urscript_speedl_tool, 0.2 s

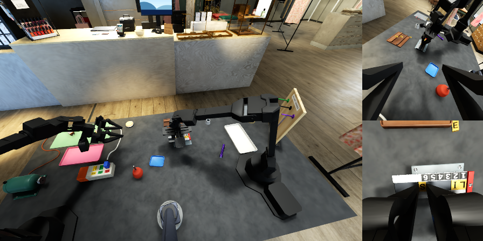R -25 622 439, -3 99 13, 98 1 18, 11. L -280 471 365, 81 54 23, 41 -24 -88, 66. Camera 668, 0 73 68, 100 0 0

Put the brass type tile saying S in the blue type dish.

speedl(in_tool([0.000, -0.081, 0.001, 0.00, -0.01, -0.01]), a=5) # right
rq_move(221) # right
speedl(in_tool([0.000, 0.000, 0.000, 0.00, 0.00, 0.00]), a=5) # left
rq_move(0) # left
